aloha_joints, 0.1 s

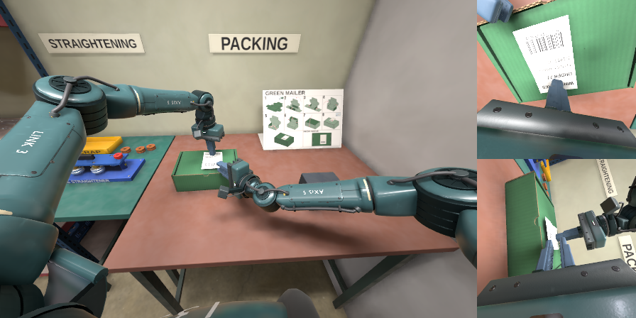R joints 87 5 -114 91 -28 -33 35, 501 211 111, 53 84 -13, 9 10 99, 14. L joints 109 35 -124 65 -66 72 19, 598 290 96, 9 -4 -100, 7 100 -3, 0. Torso joints 328. Base. Camera 112 26 452, 77 24 -58, 30 -95 0
[1.909, 0.618, -2.158, 1.143, -1.150, 1.255, 0.329, 0.00, 1.524, 0.081, -1.986, 1.586, -0.490, -0.574, 0.604, 0.13, 0.328, 0.000, 0.000, 0.000]

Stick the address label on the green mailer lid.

[1.904, 0.617, -2.158, 1.140, -1.149, 1.253, 0.327, 0.01, 1.578, 0.195, -1.978, 1.642, -0.519, -0.504, 0.643, 0.13, 0.327, 0.000, 0.000, 0.000]
